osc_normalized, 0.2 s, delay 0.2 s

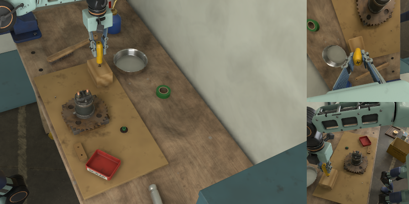R 595 230 171, 0 0 -100, -100 -1 0, 26. Camera 225 -786 1125, 35 55 -76, 89 -46 8

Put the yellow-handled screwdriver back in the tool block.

[0.000, 0.000, 0.000, 0.000, 0.008, 0.000, 0.19]
